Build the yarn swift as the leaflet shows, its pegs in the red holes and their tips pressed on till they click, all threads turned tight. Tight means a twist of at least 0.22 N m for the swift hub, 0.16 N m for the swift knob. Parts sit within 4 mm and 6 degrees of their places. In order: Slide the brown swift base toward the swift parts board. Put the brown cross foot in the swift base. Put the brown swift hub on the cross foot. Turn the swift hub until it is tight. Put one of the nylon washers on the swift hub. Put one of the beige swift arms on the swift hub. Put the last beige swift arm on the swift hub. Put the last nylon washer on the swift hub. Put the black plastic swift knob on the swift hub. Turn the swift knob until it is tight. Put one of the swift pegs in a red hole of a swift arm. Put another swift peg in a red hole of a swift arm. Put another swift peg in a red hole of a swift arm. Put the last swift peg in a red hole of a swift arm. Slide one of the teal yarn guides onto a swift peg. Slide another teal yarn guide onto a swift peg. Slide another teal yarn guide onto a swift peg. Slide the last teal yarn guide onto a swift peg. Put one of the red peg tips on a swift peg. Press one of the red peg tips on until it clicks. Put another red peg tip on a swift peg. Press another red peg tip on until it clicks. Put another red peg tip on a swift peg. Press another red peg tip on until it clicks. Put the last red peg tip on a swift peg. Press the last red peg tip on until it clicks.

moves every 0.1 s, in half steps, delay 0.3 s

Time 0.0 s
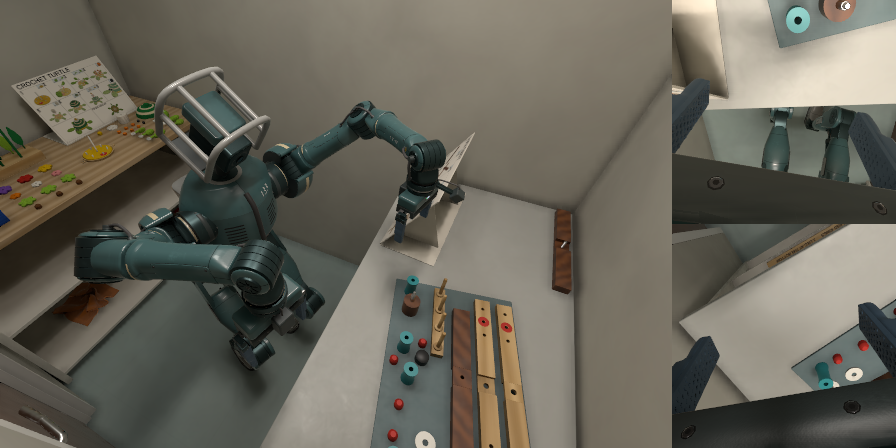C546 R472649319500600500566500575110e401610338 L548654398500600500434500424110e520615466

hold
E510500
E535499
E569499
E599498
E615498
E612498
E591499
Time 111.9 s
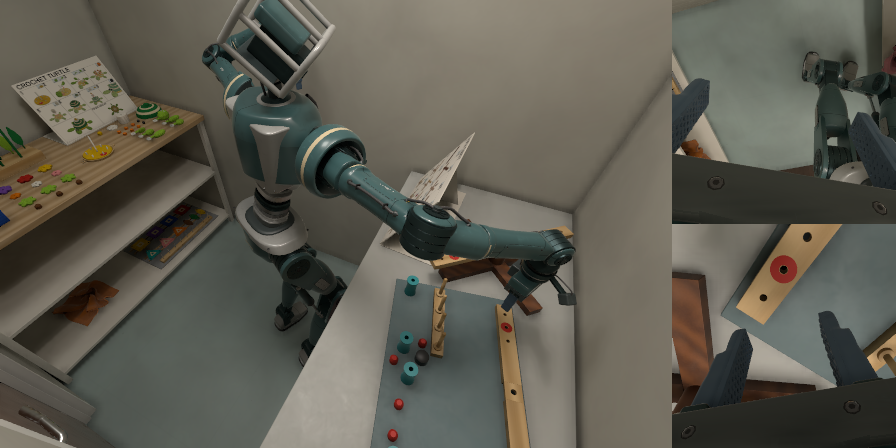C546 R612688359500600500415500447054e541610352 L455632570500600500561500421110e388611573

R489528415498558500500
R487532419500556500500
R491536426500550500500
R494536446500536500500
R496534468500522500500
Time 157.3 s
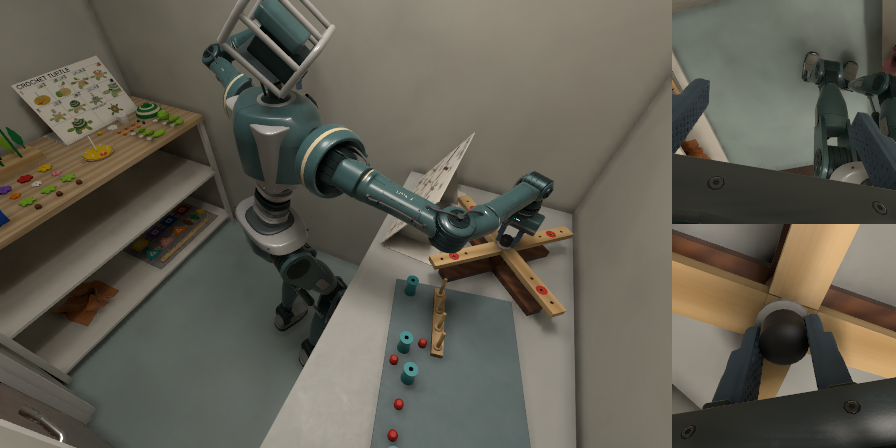C546 R628690414500600500426500567033e564634376 L455632570500600500561500421110e388611573

R498500502502488500500
R498500500502446500500
R500500498500404500500
R500500500500384500500
R498500502500380498500
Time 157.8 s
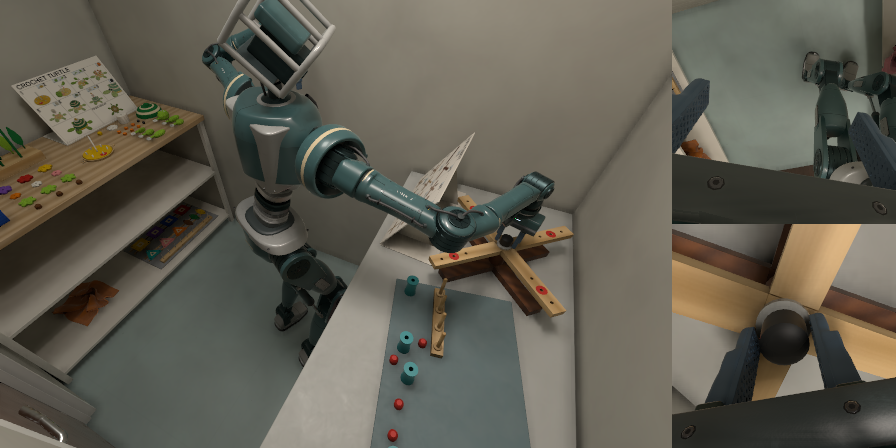C546 R628690415500600500423500564040e564634376 L455632570500600500561500421110e388611573

R498500500502380498500
R500500498502380500500
R500502498500382500500
R500502500500382498500
R500500500502382498500
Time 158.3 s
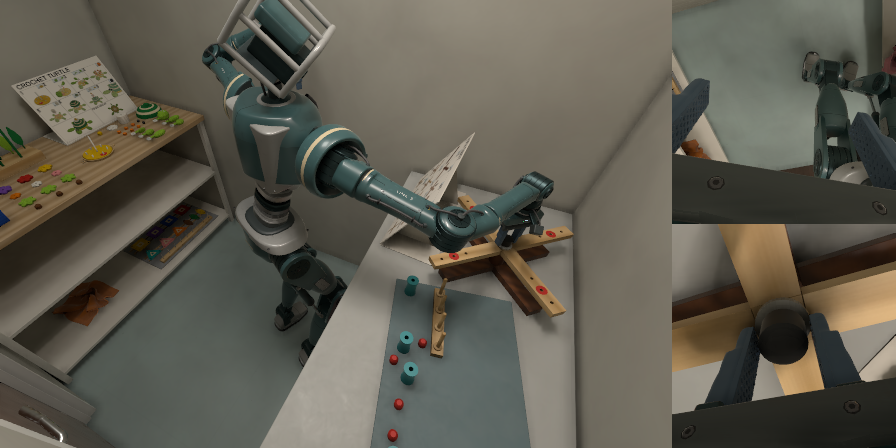C546 R628690415500600501405500468040e563633376 L455632570500600500561500421110e388611573

R500498498502380498500e499492496
R502498498502380498500
R502500500500380498500
R500502500500382498500
R500500500502382500500
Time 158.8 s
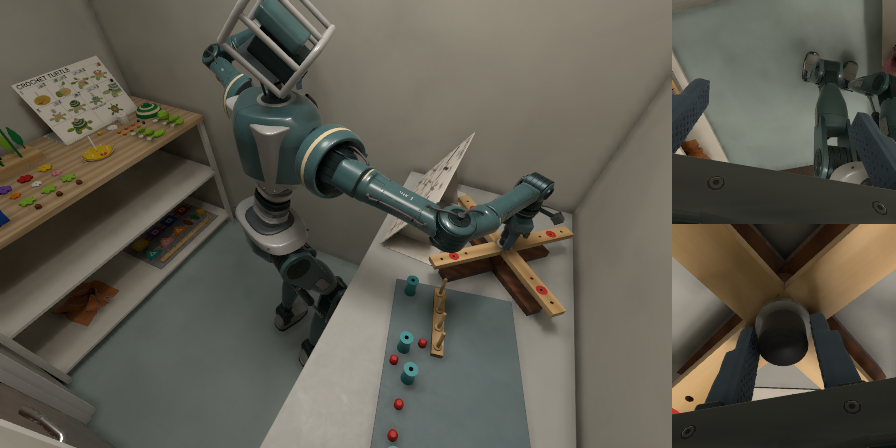C546 R628690414500600501498501400040e564632375 L455632570500600500561500421110e388611573

R500500500502382500500
R500500500500380498500
R500500500500380498500
R502500500502380498500
R502500502502380500500
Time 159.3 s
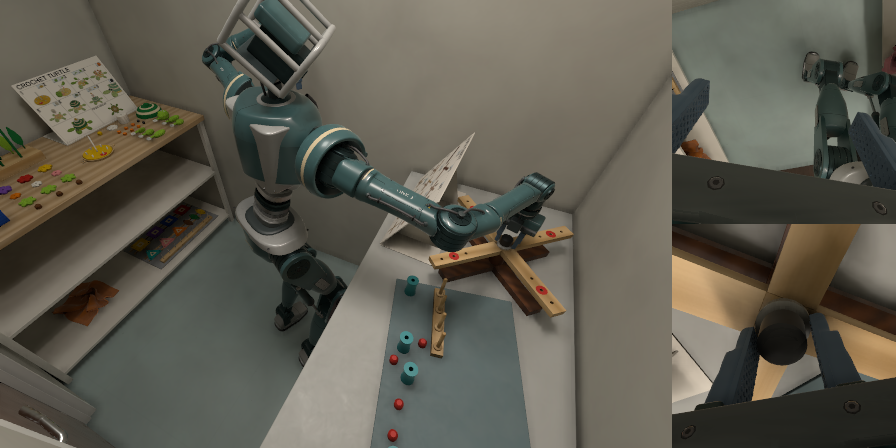C546 R628691414499600501583501444040e564632376 L455632570500600500561500421110e388611573

R500500500500382500500
R500500502500382498500
R500500500502382498500
R500500500502380500500
R500500500500380500500
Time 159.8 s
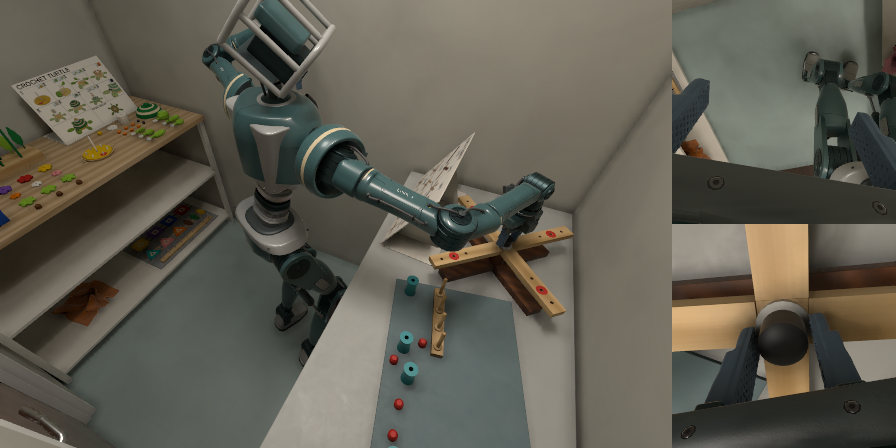C546 R628691414499600500586500550040e564632376 L455632570500600500561500421110e388611573

R500500502500380498500
R500500500500392498488e500492498
R500500500500436500500
R500498500500478500500
hold
